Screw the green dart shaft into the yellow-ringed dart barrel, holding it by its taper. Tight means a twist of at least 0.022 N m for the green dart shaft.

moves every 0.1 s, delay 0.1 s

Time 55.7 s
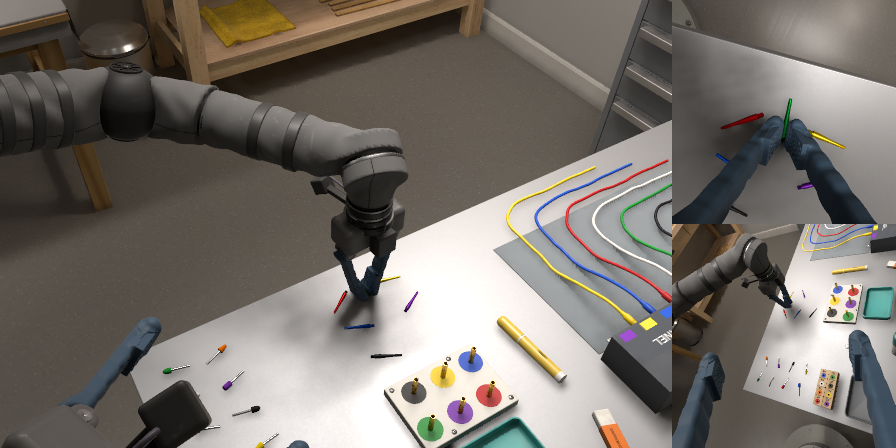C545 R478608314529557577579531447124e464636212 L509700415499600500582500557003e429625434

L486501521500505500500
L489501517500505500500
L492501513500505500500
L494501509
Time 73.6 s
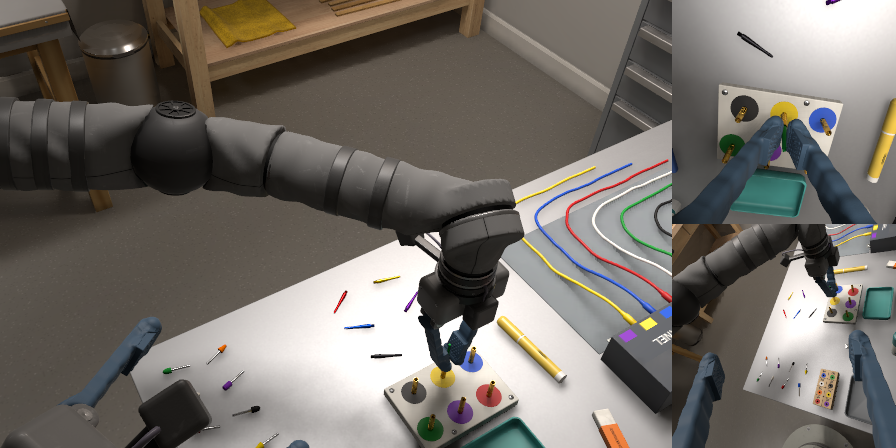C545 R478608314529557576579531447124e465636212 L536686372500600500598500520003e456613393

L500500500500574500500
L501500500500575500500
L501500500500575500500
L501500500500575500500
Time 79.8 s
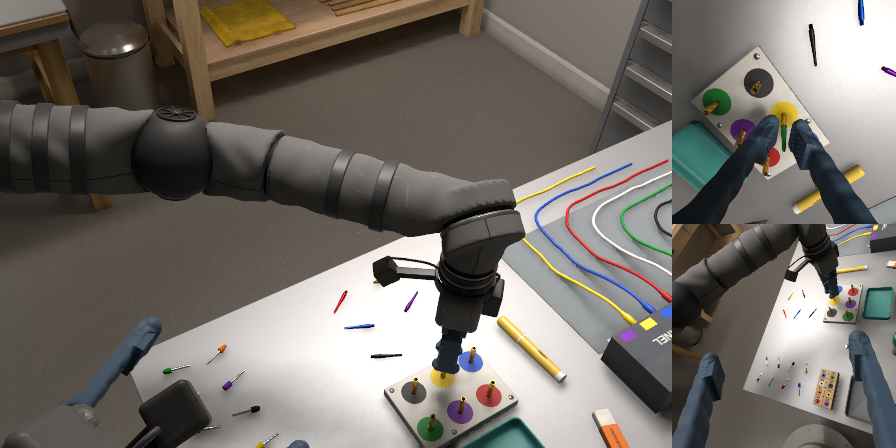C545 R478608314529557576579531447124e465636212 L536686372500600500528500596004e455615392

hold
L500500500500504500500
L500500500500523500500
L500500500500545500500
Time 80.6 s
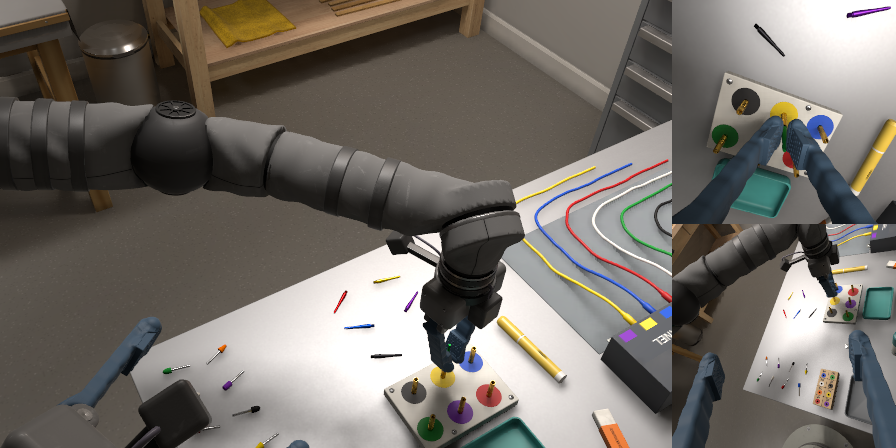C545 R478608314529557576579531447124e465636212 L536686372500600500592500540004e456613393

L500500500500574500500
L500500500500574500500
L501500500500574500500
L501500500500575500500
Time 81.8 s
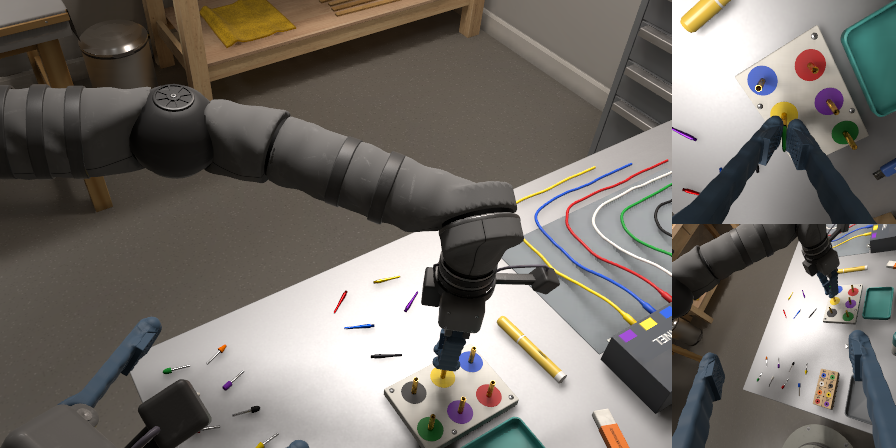C545 R478608314529557576579531447124e465636212 L536686372499600500463500407004e457607393

L501500500500575500500
L501500500500575500500e500500500
L501500500500575500500
L501500499499574500500
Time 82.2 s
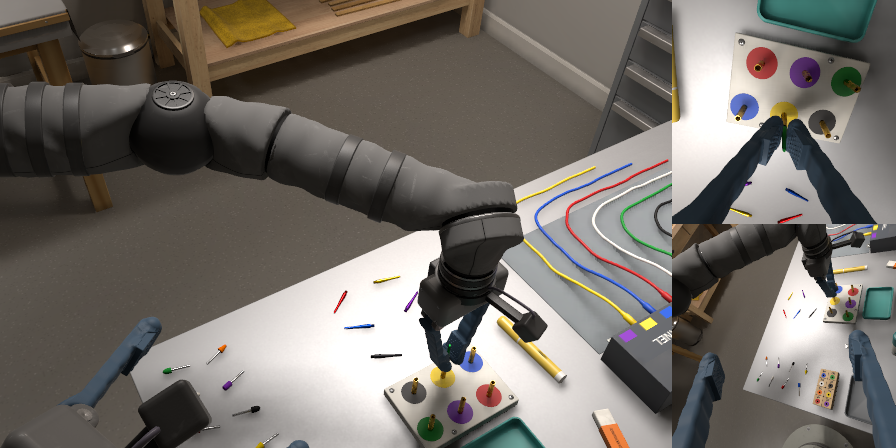C545 R478608314529557576579531447124e465636212 L536686372500600501406500465004e457607393

L501500499499574500500
L501500499500574500500
L501500499500575500500
L501500500500571500510
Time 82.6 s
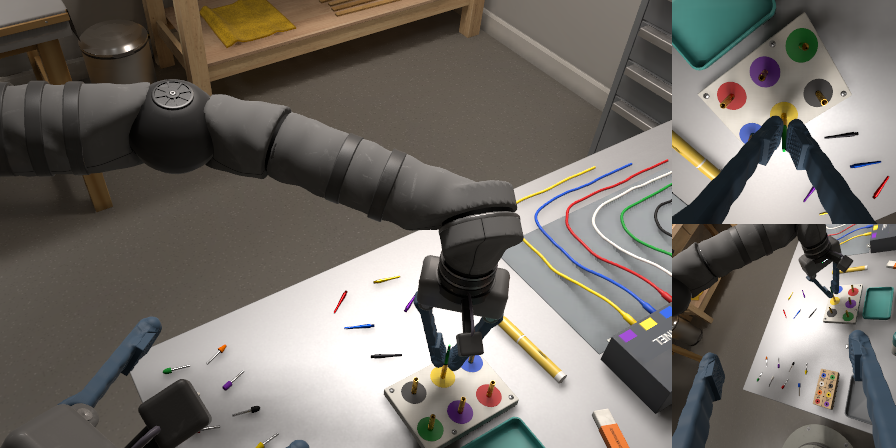C545 R478608314529557576579531447124e465636212 L536686372500600500410500544004e457606392

L500500500500552500506
L500500500500530500500
hold
hold
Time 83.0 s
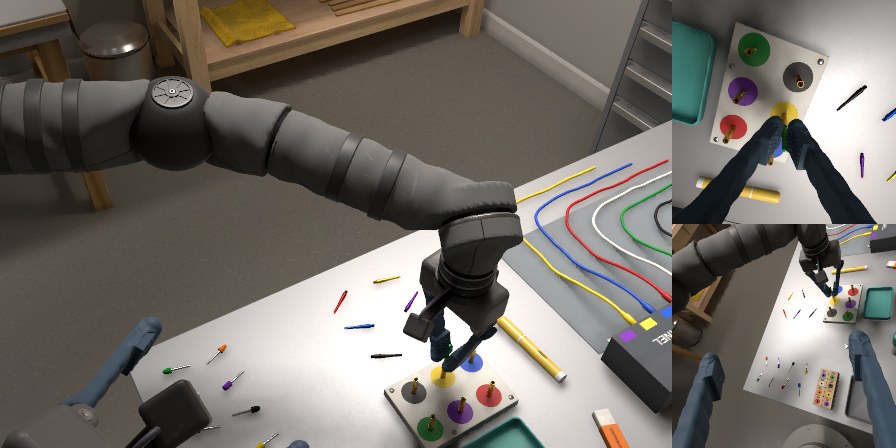C545 R478608314529557576579531447124e465636212 L536686372500600500439500579016e457605393

hold
L500500500500496500500
L500500500500477500500
L500500500500455500500
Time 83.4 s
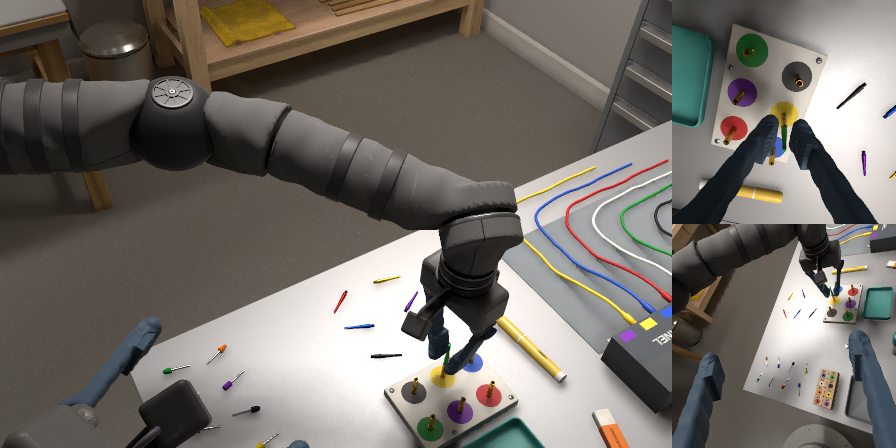C545 R478608314529557576579531447124e465636212 L536686372500600500430500571012e457605392

L500500500500438500500
L500500499500430500500
L500500499500427500500
L500500500500426500500
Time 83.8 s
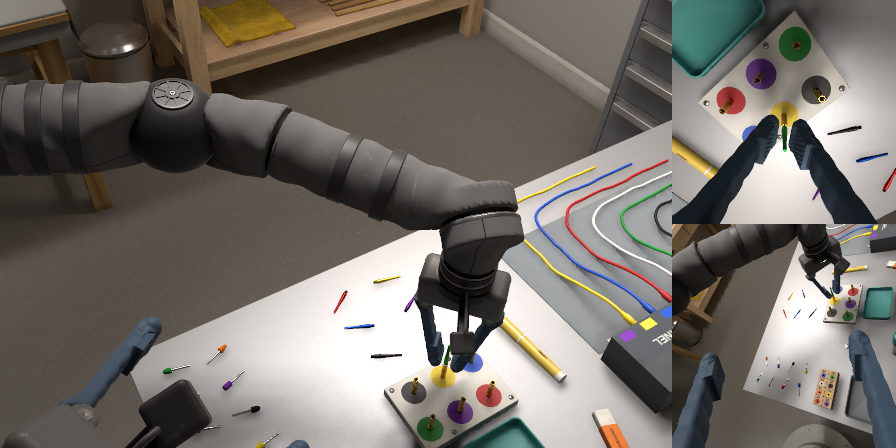C545 R478608314529557576579531447124e465636212 L536686372499600500401499514012e457606392

L500500500501425500500
L500500500501425500500
L500500500501425499500e499506502
L500500500500426499500
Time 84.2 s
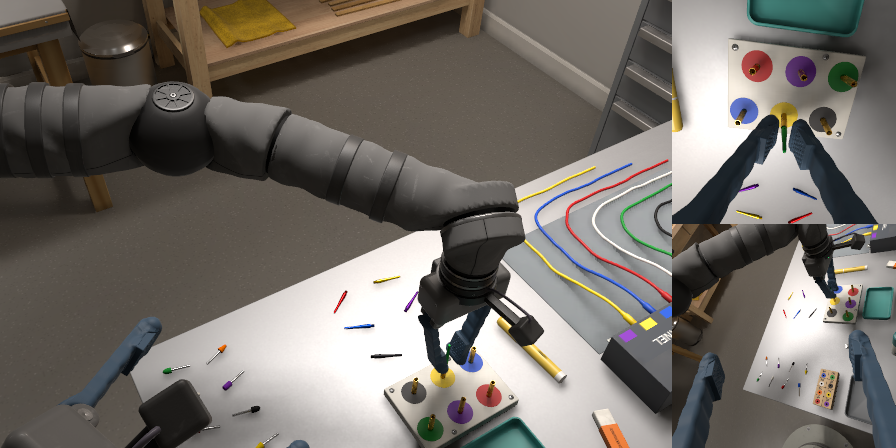C545 R478608314529557576579531447124e465636212 L536686372499600500429500429012e457607392

L500500500500426499500
L500500500500426500500
L500500500500425500500
L500500500500425500500
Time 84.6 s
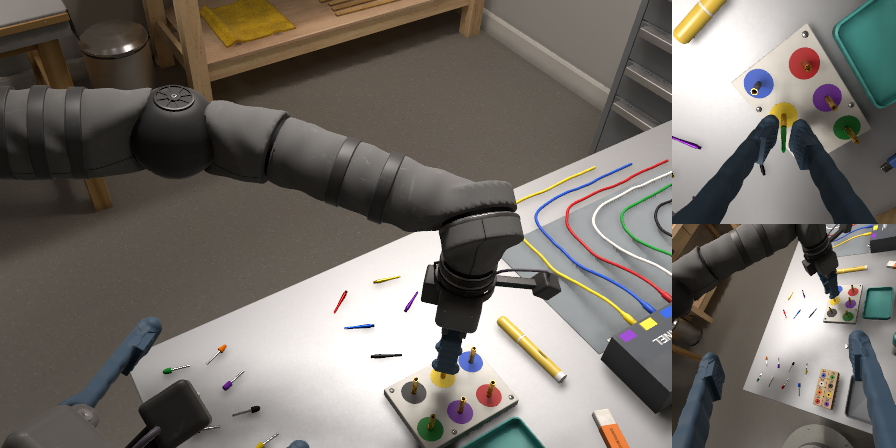C545 R478608314529557576579531447124e465636212 L536686372500600500504500400012e456609393

L500500501501425500500
L500500500501425500500
L500500500501426500500
L500500500500426500500
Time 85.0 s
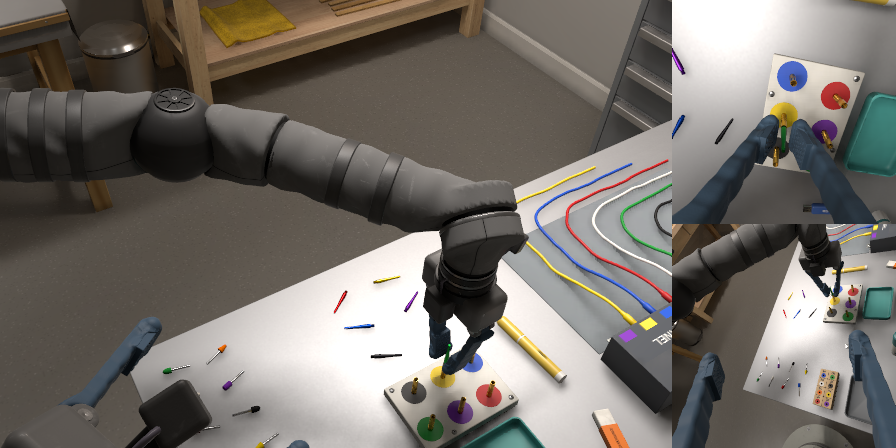C545 R478608314529557576579531447124e465636212 L536686372500600500569500427012e456610393

L500500500500426500500
L500501500500425500500e499508499
L500500500501425500500e499508499
L500500500501425500500
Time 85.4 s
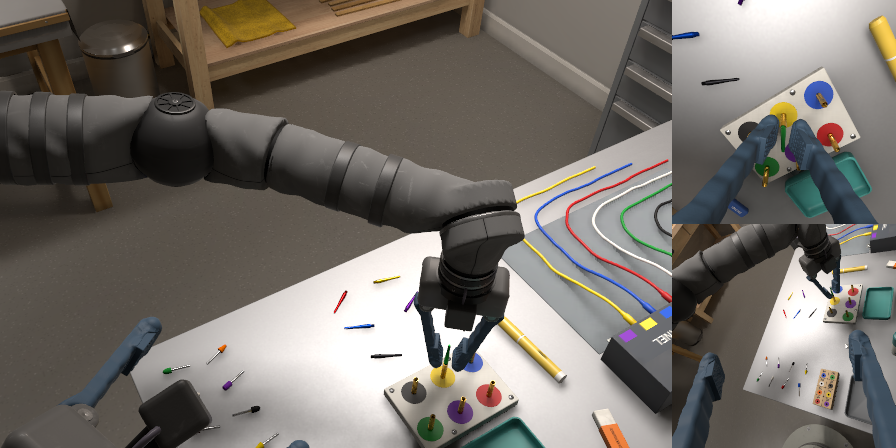C545 R478608314529557576579531447124e465636212 L536686372500600500599500511012e456612393

L500500500501425500500
L500501500500425500500
L500500500500426500500
L500500500500430500500
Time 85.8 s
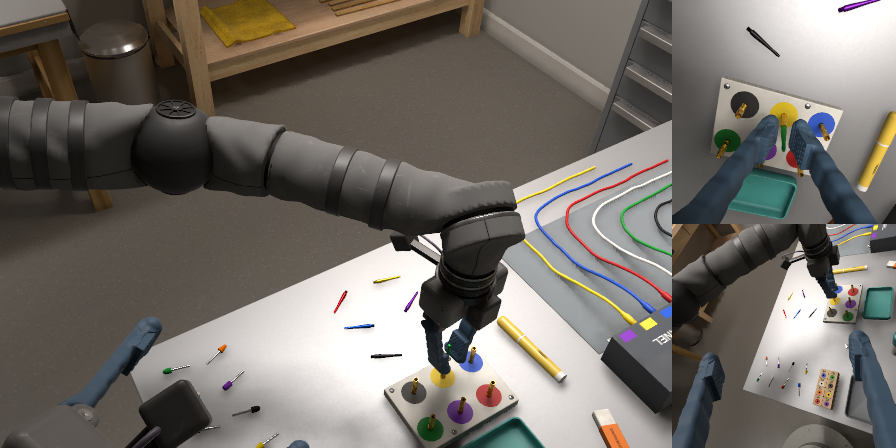C545 R478608314529557576579531447124e465636212 L536686372500600500567500574012e456613392

L500500500500449500500
L500500500500470500500
hold
L500500500
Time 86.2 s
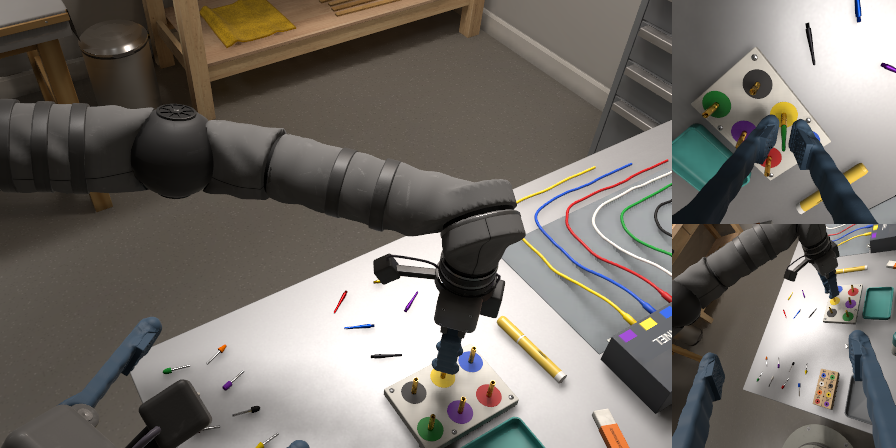C545 R478608314529557576579531447124e465636212 L536686372500600500528500596012e456614392

hold
hold
L500500500501500500488
hold
hold
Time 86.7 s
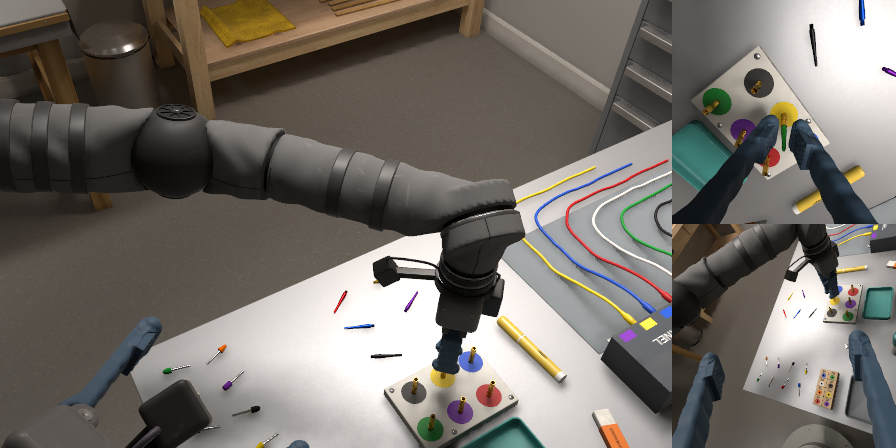C545 R478608314529557576579531447124e465636212 L536686372500600500527500596012e456614392

hold
hold
hold
L500500500500504500500
L500500500499523500500
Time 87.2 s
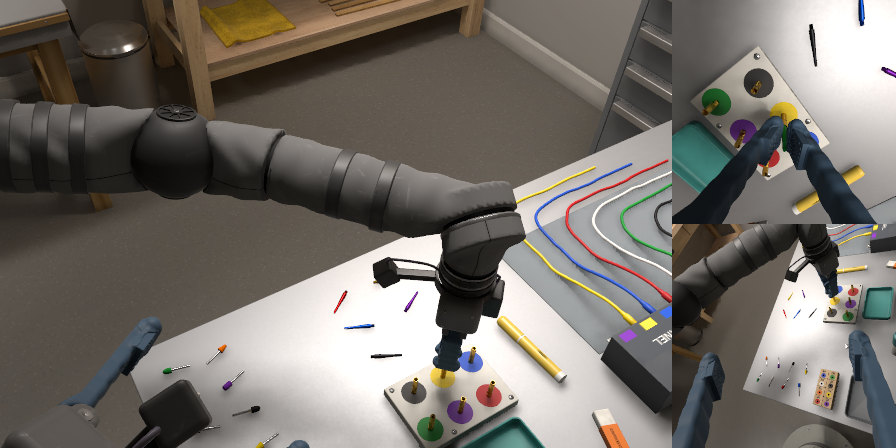C545 R478608314529557576579531447124e465636212 L536686372500600501527499596003e456614392

L500500500499545500500
L500500500499562500500
L500500500500570500500
L500500500500573500500
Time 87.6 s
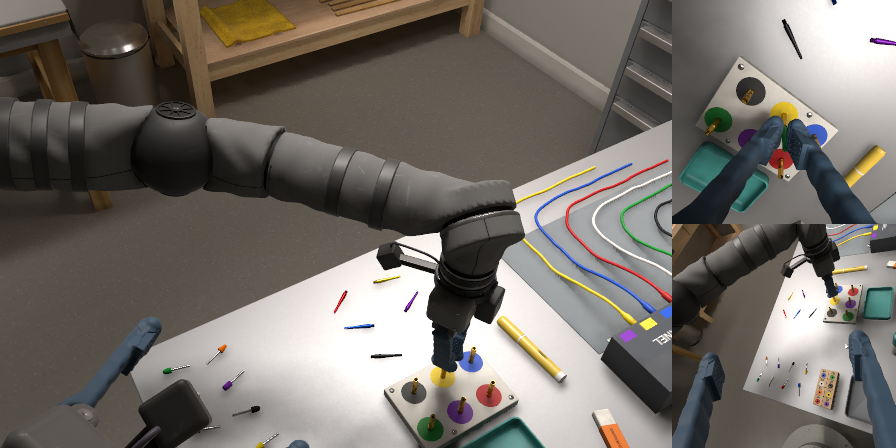C545 R478608314529557576579531447124e465636212 L536686372500600500568500573003e456613392

L500500500500574500500
L500500500500574500500
L500500500500574500500
L501500500500575500500
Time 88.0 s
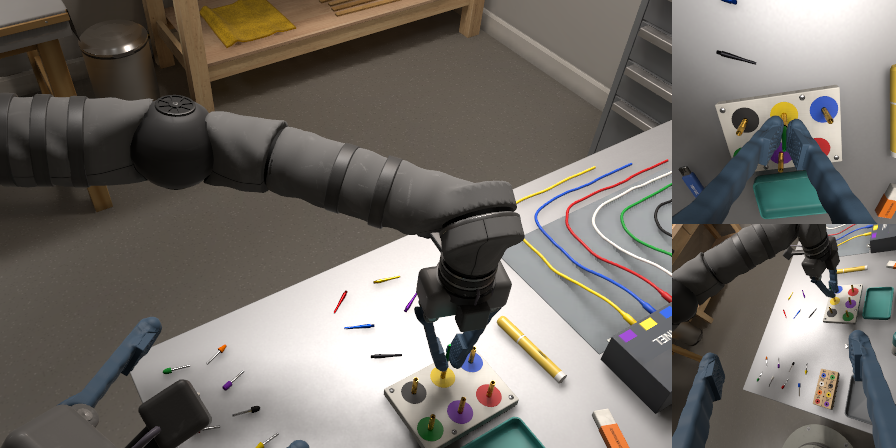C545 R478608314529557576579531447124e465636212 L536686372500600500600500500003e456611393

L501500501500575500500
L501500500500575500500
L501500500500575500500e500499501
L501500500500575500500
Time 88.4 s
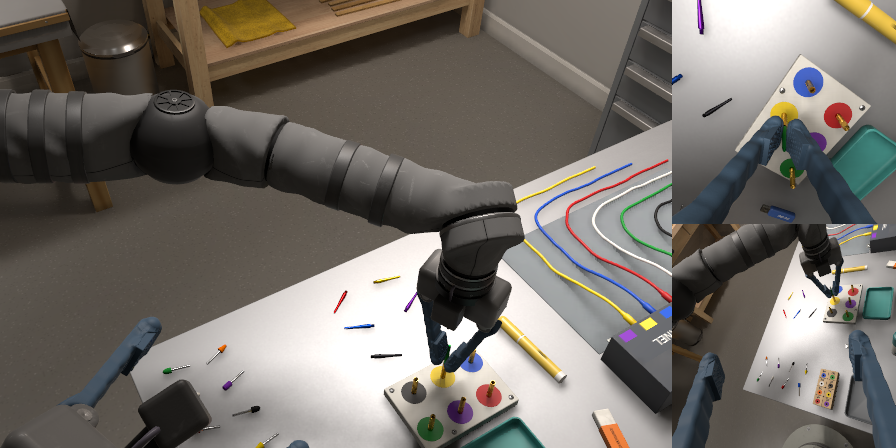C545 R478608314529557576579531447124e465636212 L536686372499600500560501420003e456609392

L501500500499574500500
L501500500499574500500
L501500500499574500500
L501500500500575500500
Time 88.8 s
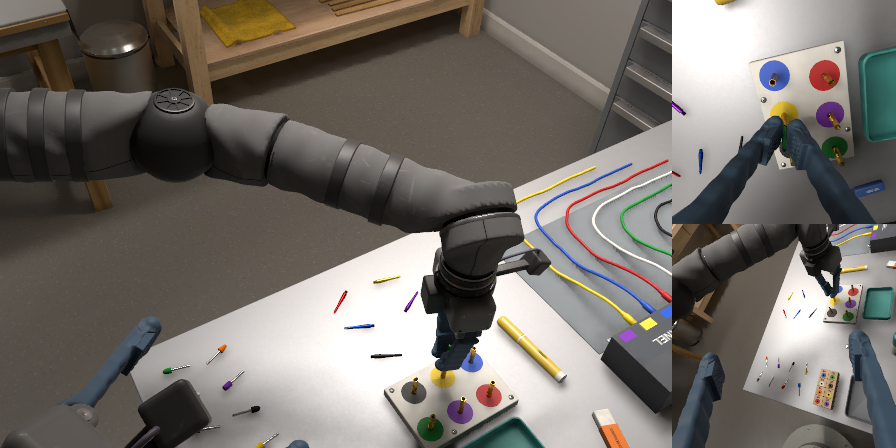C545 R478608314529557576579531447124e465636212 L536686372499600500493500400003e456609393

L501500500500575500500
L501500500500575500500
L501500500499575500500
L501500500499575500500
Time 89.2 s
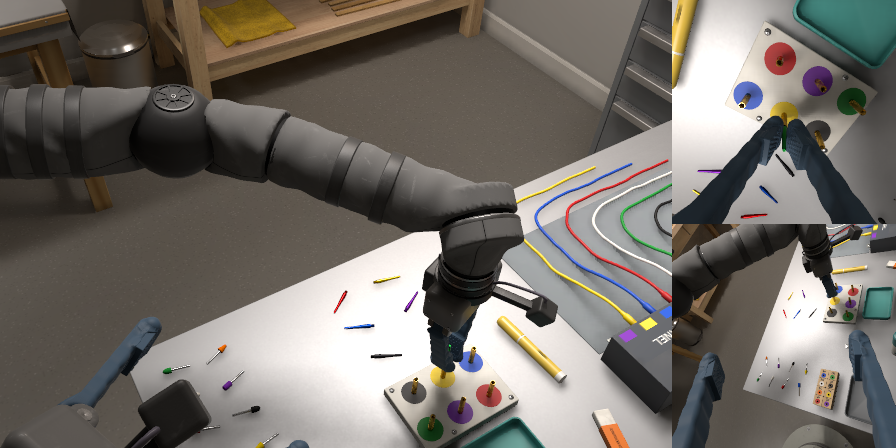C545 R478608314529557576579531447124e465636212 L536686372499600501416500446003e457607392

L501500499499575500500
L501500499500574500500
L501500499500574500500
L501500499500574500500
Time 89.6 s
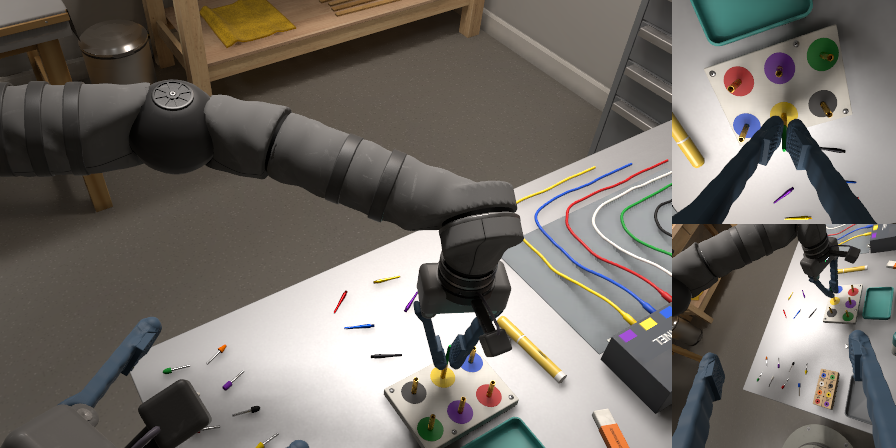C545 R478608314529557576579531447124e465636212 L536686372500600500401499515003e457606392

L500500499500571500510
L500500499500552500506
L500500500500530500500
hold
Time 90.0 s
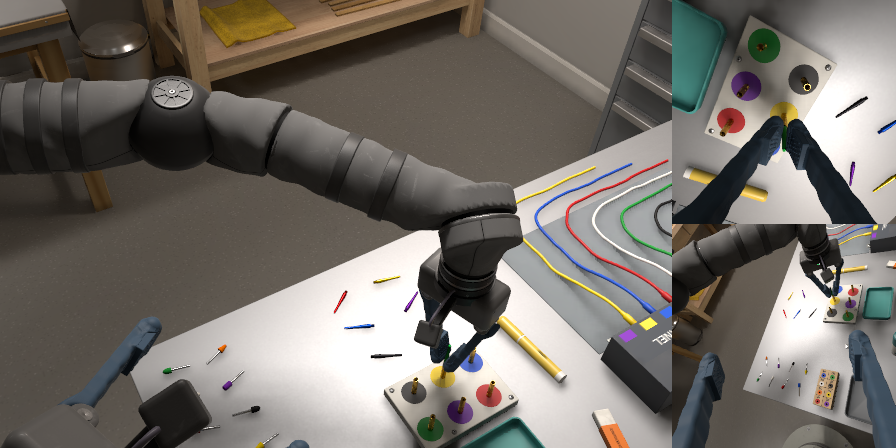C545 R478608314529557576579531447124e465636212 L536686372500600501436499577012e457605392

L500500500
hold
L500500500500497500500
L500500500500477500500
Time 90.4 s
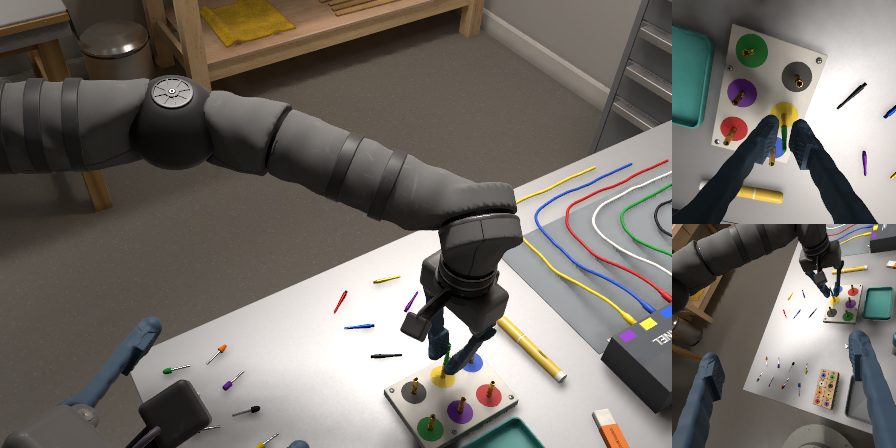C545 R478608314529557576579531447124e465636212 L536686372500600501439500579012e457605392

L500500500500455500500
L500500500500438500500
L500500500500430500500e499506501
L500500500500427500500
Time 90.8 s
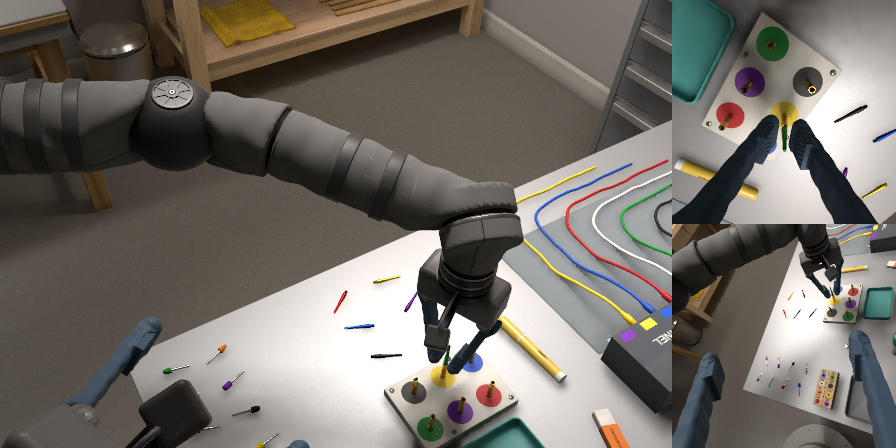C545 R478608314529557576579531447124e465636212 L536686372500600500406499534012e457606392

L500500500500426500500
L500500500500425500500
L500500500501425499500
L500500500501425499500
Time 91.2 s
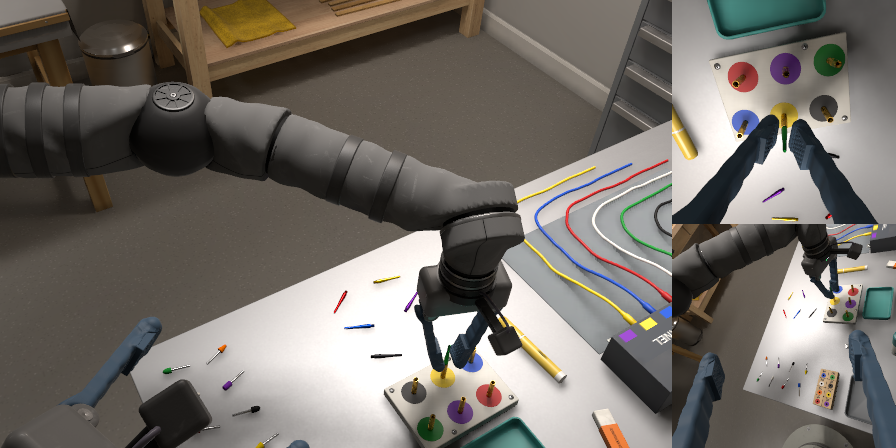C545 R478608314529557576579531447124e465636212 L536686372499600500407499463012e457607392

L500500500501426500500
L500500500500426500500
L500500500500426500500
L500500500500425500500
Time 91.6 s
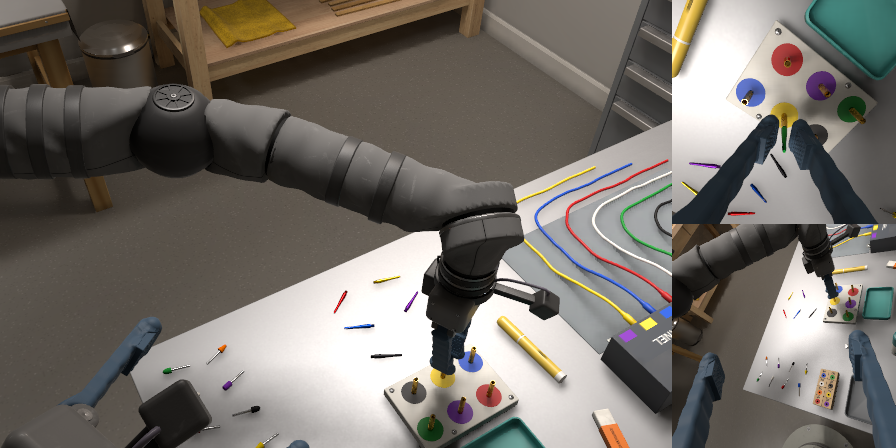C545 R478608314529557576579531447124e465636212 L536686372500600500463500407012e456608392

L500501500500425500500
L500500500501425500500
L500500500501426500500e499507501
L500500500501426500500
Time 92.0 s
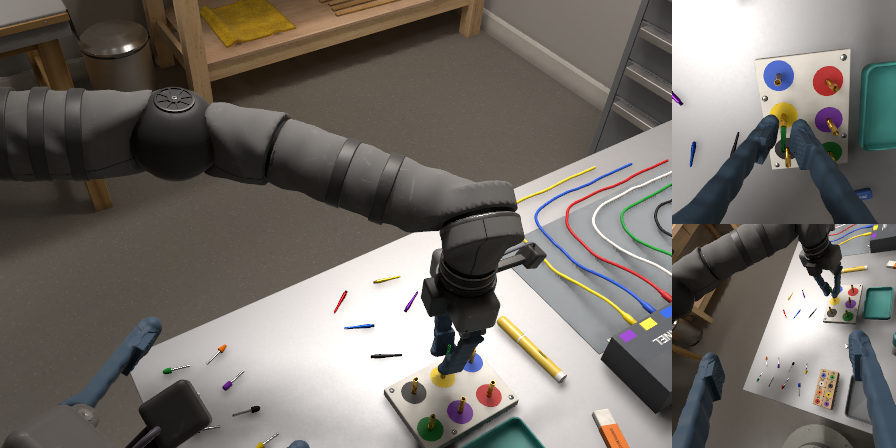C545 R478608314529557576579531447124e465636212 L536686372499600500544500410012e456609392

L500500500500425500500
L500501500501425500500
L500500500501425500500
L500500500501426500500
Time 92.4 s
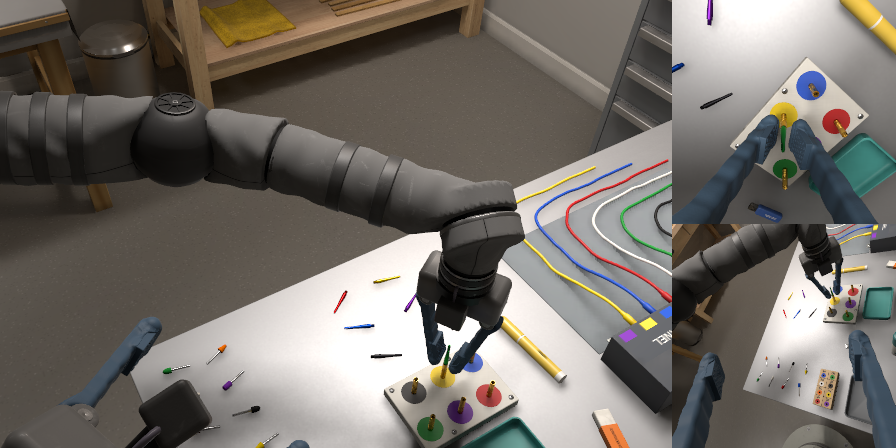C545 R478608314529557576579531447124e465636212 L536686372499600500596501471012e456611392

L500500500500426499500
L500500500500426499500
L500500500500425500500
L500500500500425500500
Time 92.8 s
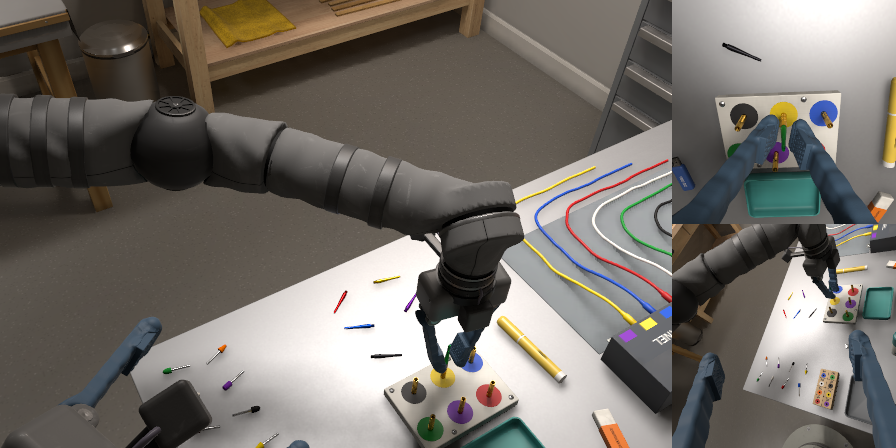C545 R478608314529557576579531447124e465636212 L536686372500600500587500550012e456613393

L500500500500429500500
L500500500500448500500
hold
hold
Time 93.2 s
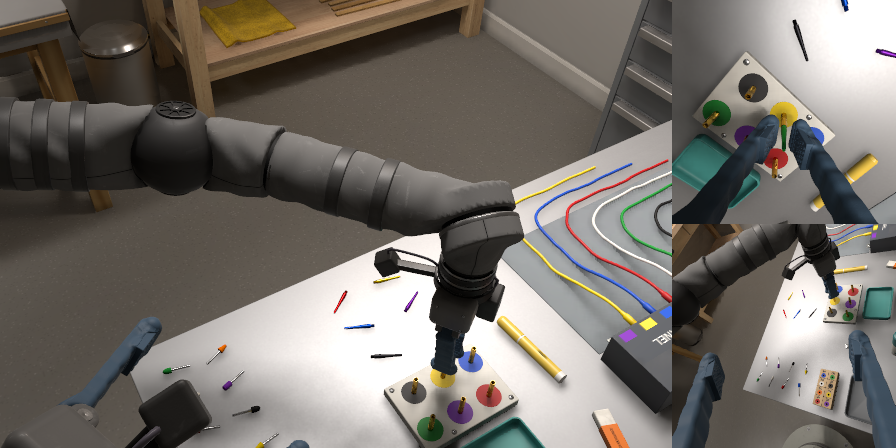C545 R478608314529557576579531447124e465636212 L536686372500600500534500594012e456614392

hold
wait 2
L500500500500500500488
hold
hold
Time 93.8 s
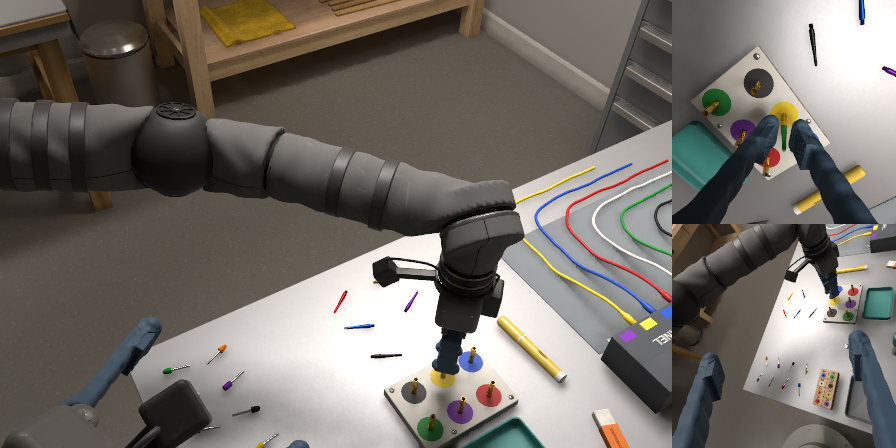C545 R478608314529557576579531447124e465636212 L536686372500600500528500596012e456614392

hold
hold
hold
L500500500500503500500
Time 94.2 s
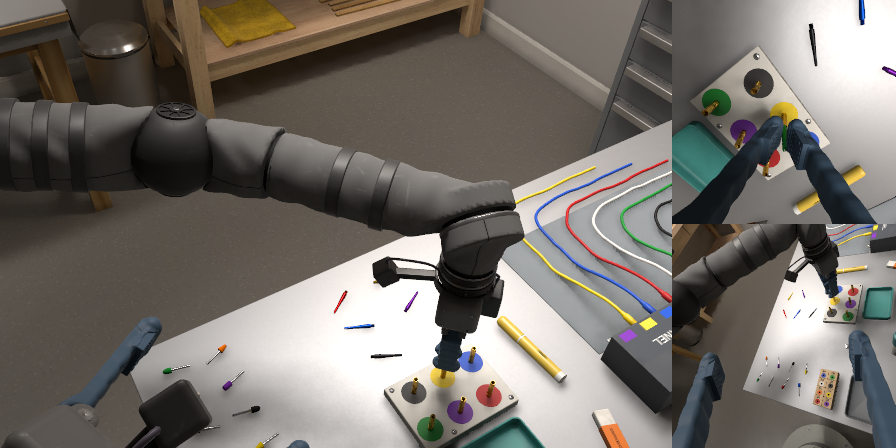C545 R478608314529557576579531447124e465636212 L536686372500600500528500596004e456614392

L500500500500523500500
L500500500500545500500
L500500500500562500500
L500500500500570500500
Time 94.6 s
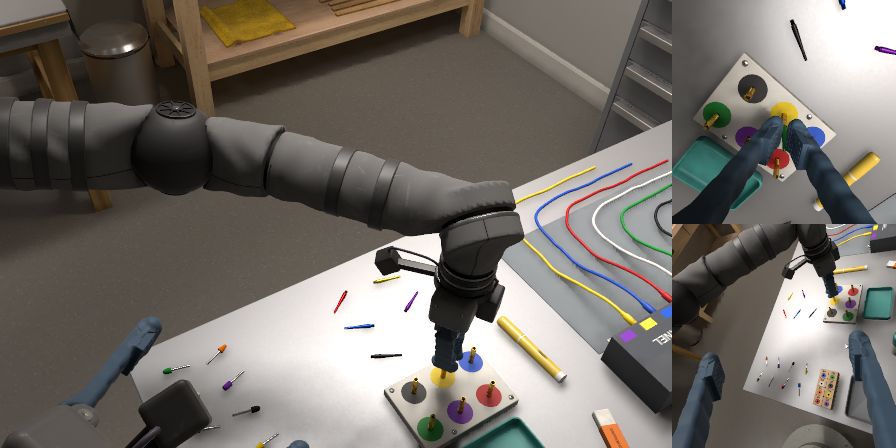C545 R478608314529557576579531447124e465636212 L536686372500600500569500573004e456613393

L500500500500573500500e501498499
L500500500500574500500
L500500500500574500500
L500500500500574500500
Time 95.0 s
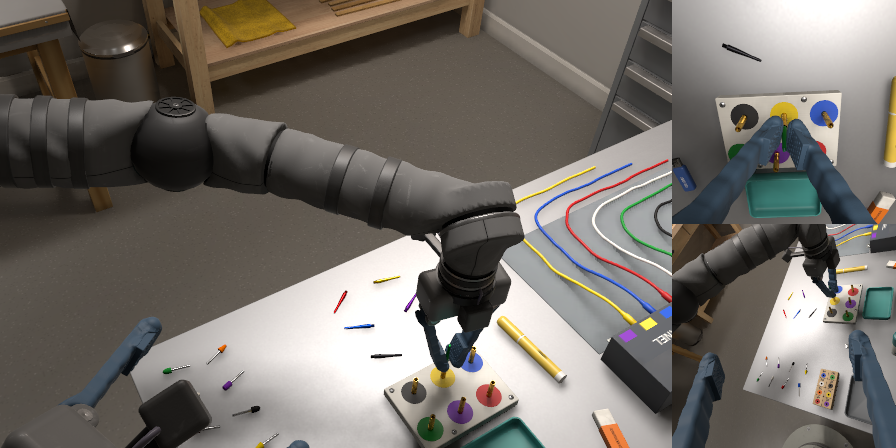C545 R478608314529557576579531447124e465636212 L536686372500600500600500500004e456612393

L501500501500574500500
L501500501500575500500
L501500501500575500500
L501500500500575500500
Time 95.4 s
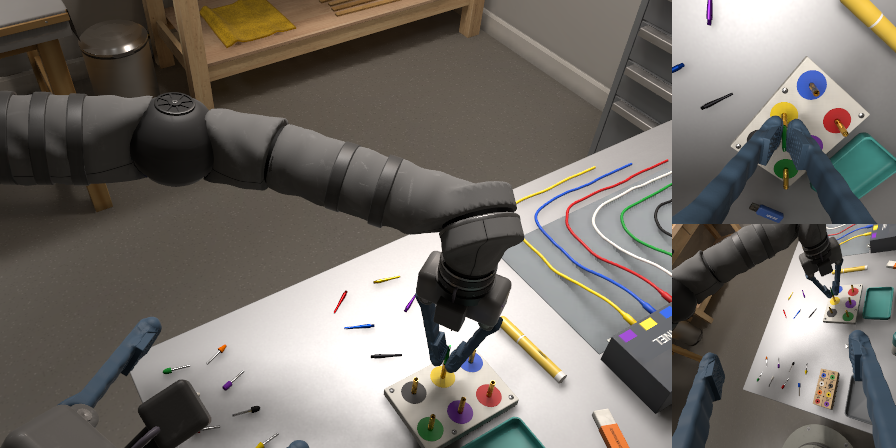C545 R478608314529557576579531447124e465636212 L536686372499600500568501427004e456610392

L501500500500575500500
L501500500500574500500
L501500500500574500500
L501500500499575500500
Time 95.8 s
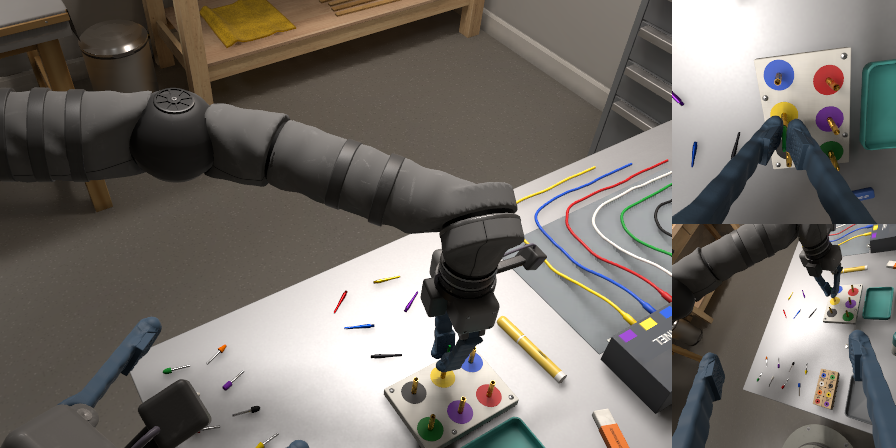C545 R478608314529557576579531447124e465636212 L536686372499600501493501400004e456608392

L501500500499575500500
L501500500499575500500
L501500500500575499500
L501500500500575499500
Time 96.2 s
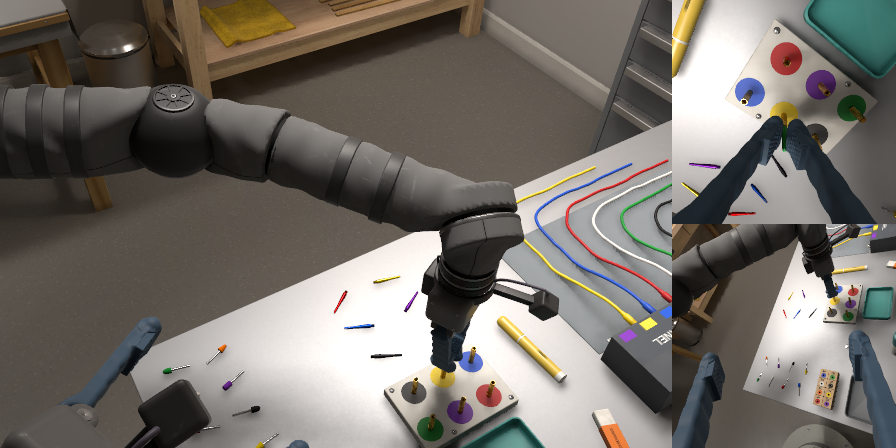C545 R478608314529557576579531447124e465636212 L536686372499600500429500430004e457607393

L501500500500575500500
L501500499500574500500
L501500499500574500500
L501500499499575500500
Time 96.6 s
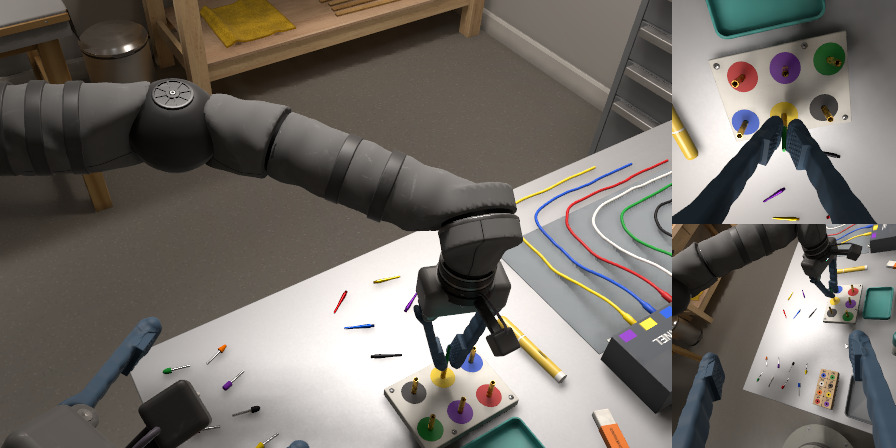C545 R478608314529557576579531447124e465636212 L536686372500600500401500515004e457606393

L501500499500575501500
L500500499500571500510
L500500499500552500506
hold
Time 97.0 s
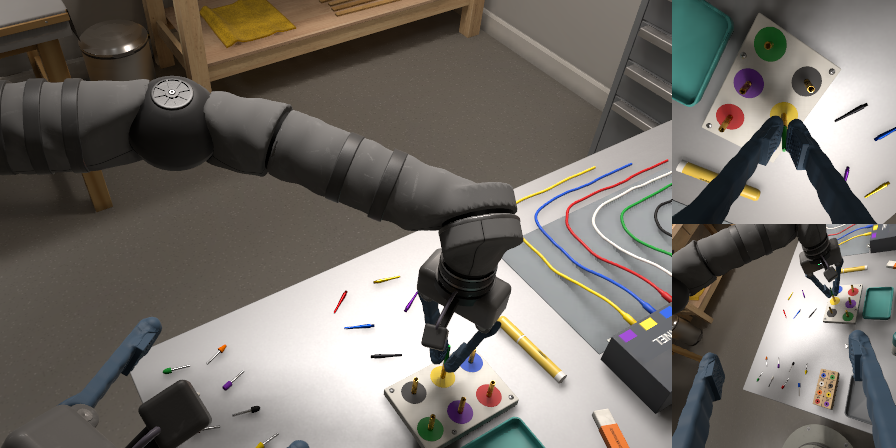C545 R478608314529557576579531447124e465636212 L536686372500600500431500572004e457605393

hold
L500500500500500500500
L500500501500478500500e500505500
L500500500500456500500
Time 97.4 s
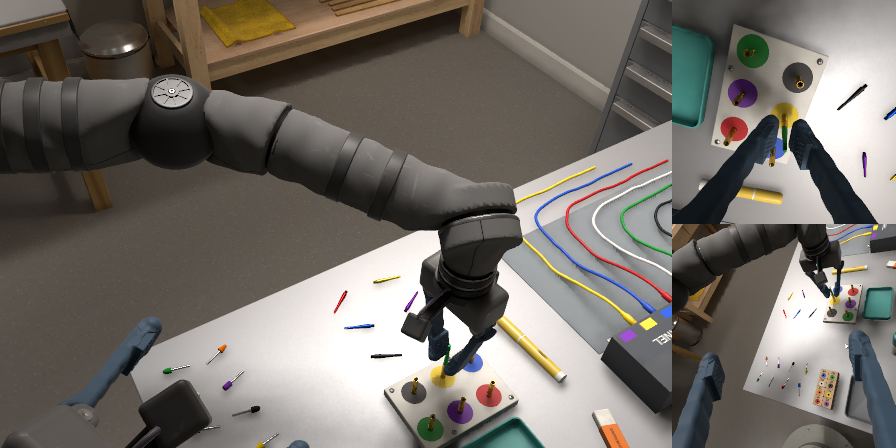C545 R478608314529557576579531447124e465636212 L536686372500600500434500575012e457605392

L500500500500438500500
L500500500500430500500
L500500500500427500500
L500500501501426500500
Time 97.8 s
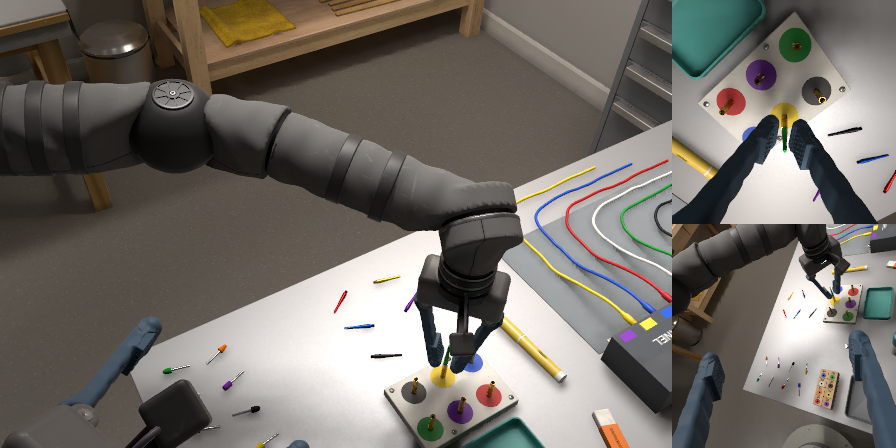C545 R478608314529557576579531447124e465636212 L536686372500600500401500514012e457606393

L500500500501425500500
L500500500501425500500
L500500500500425500500
L500500500500426499500
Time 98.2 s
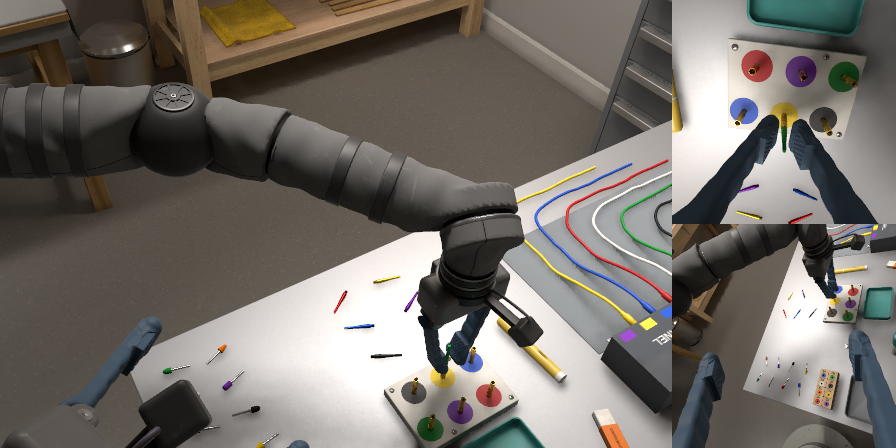C545 R478608314529557576579531447124e465636212 L536686372499600500429500429012e457607392

L500500500500426499500
L500501500500426500500
L500501500500425500500
L500500500500425500500e499507499
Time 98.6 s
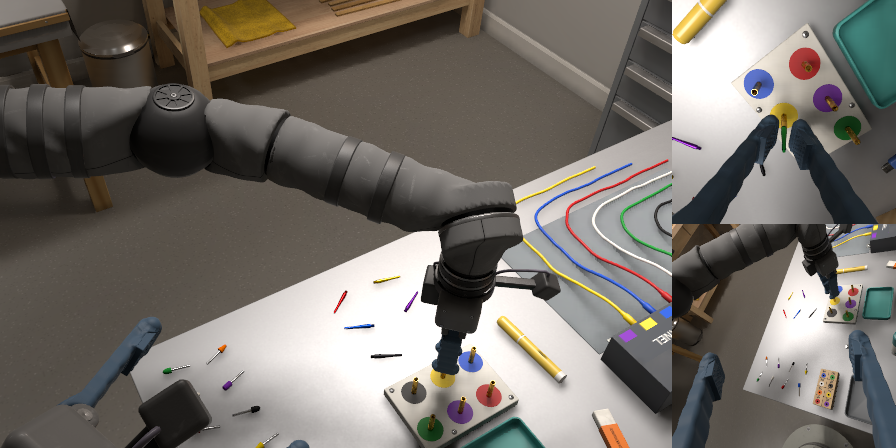C545 R478608314529557576579531447124e465636212 L536686372500600500493500400012e456608393

L500500500501425500500
L500500500501425500500
L500500500501426500500
L500500500500426500500
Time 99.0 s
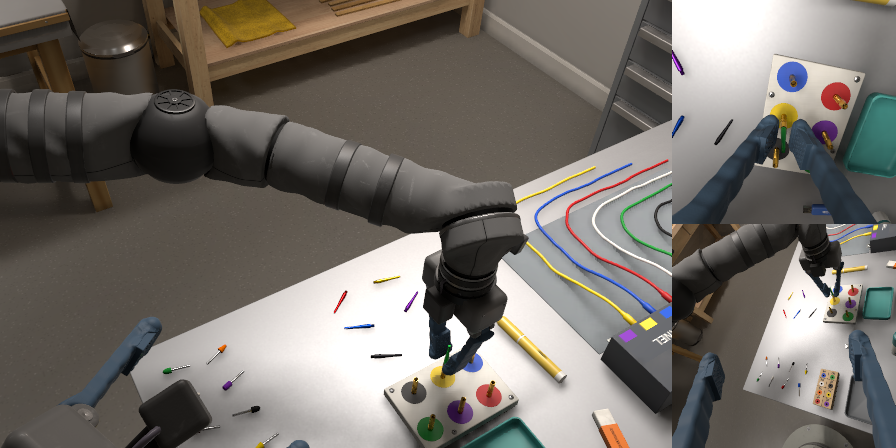C545 R478608314529557576579531447124e465636212 L536686372500600500569500427012e456610393

L500500500500426500500
L500500500500425500500
L500500500501425500500
L500500500501425500500
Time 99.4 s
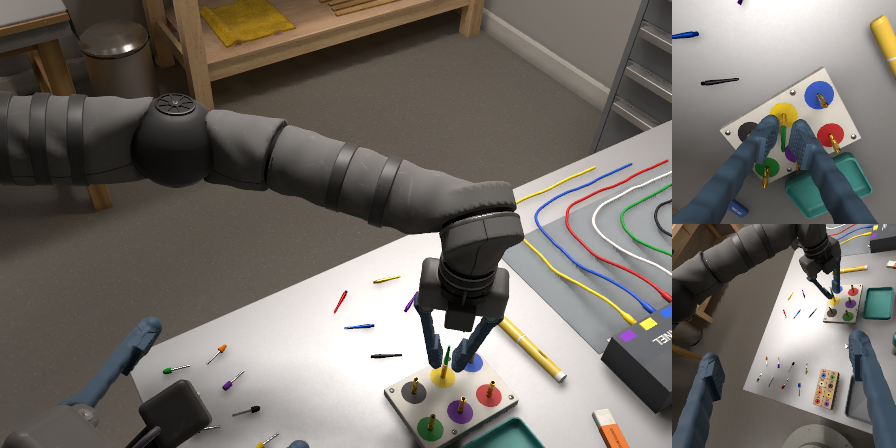C545 R478608314529557576579531447124e465636212 L536686372500600500600500501012e456611393

L500500500501425500500
L500500500500426500500
L500500500500426500500
L500500500500429500500e498509499
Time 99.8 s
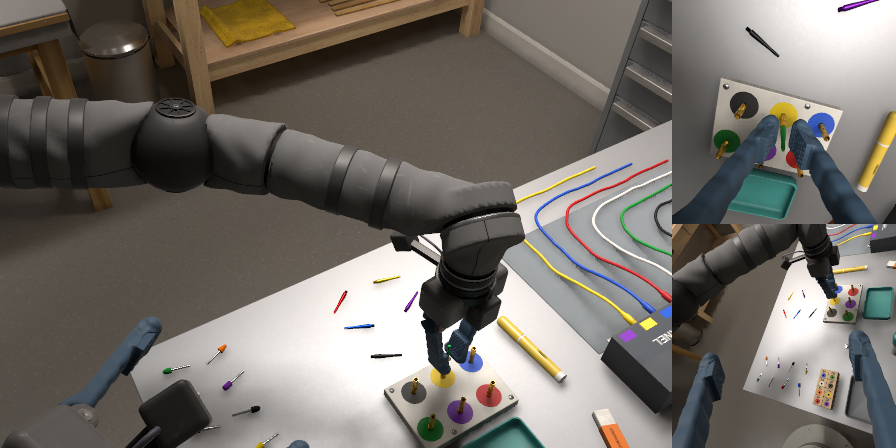C545 R478608314529557576579531447124e465636212 L536686372500600500567500574012e456613392

L500500500500448500500
L500500500500470500500
hold
hold
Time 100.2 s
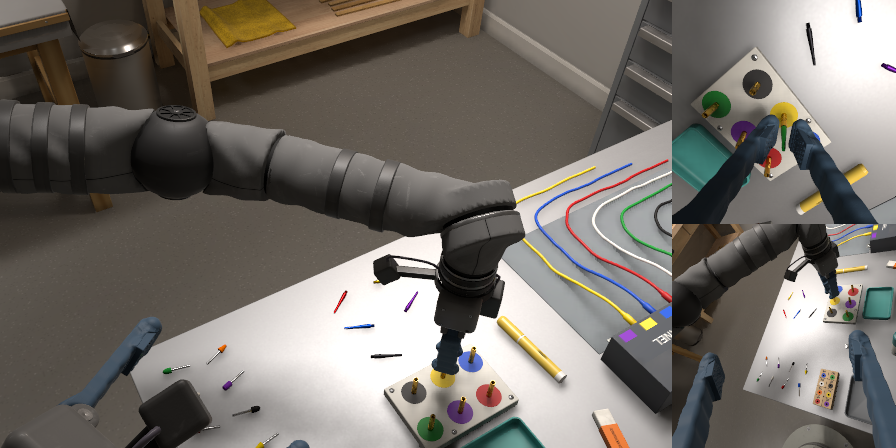C545 R478608314529557576579531447124e465636212 L536686372500600500528500596012e456615392

hold
hold
L500500500500500500488
hold
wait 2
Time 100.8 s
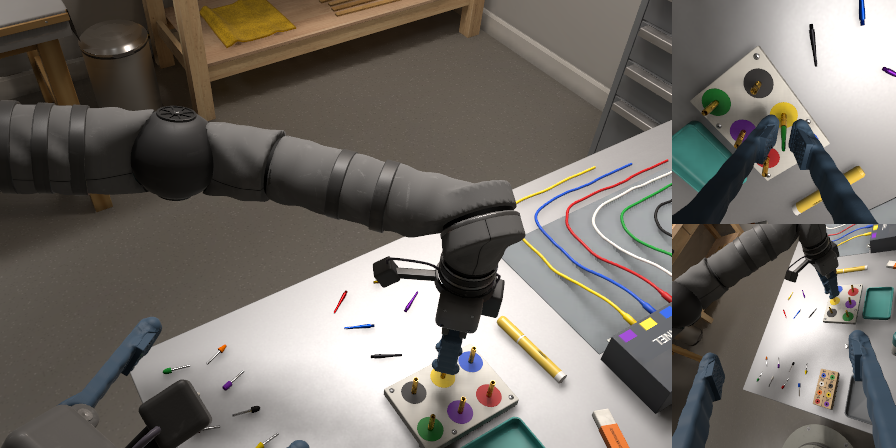C545 R478608314529557576579531447124e465636212 L536686372500600500527500596005e456615392

hold
L500500500
L500500500500504500500
L500500500500523500500
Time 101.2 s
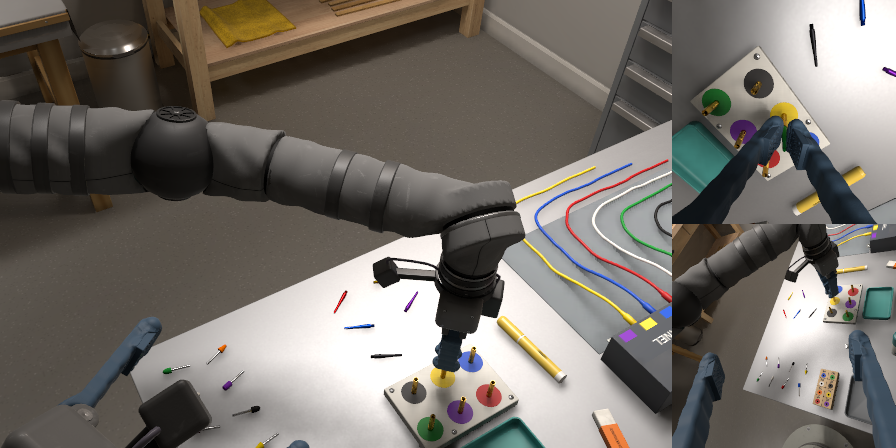C545 R478608314529557576579531447124e465636212 L536686372500600500528500596003e456615392

L500500500500545500500
L500500500500562500500
L500500500500570500500
L500500500500573500500
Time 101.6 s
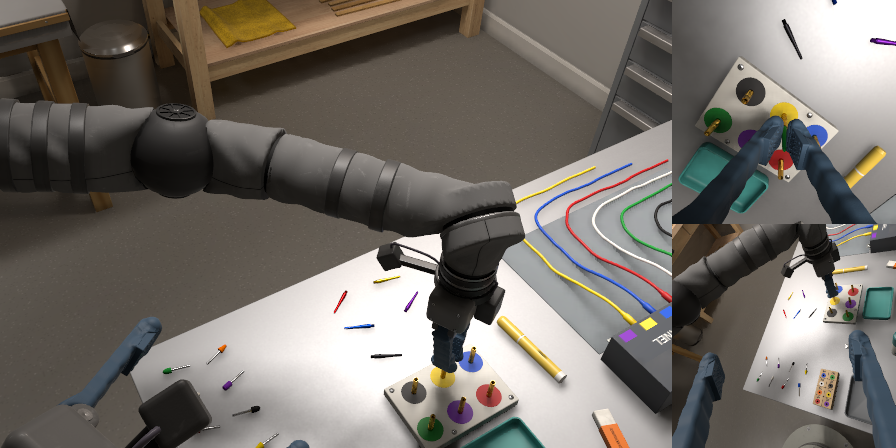C545 R478608314529557576579531447124e465636212 L536686372500600500575500566003e456613392

L500500500500574500500
L500500500500574500500
L500500500500574500500
L501500500500575500500
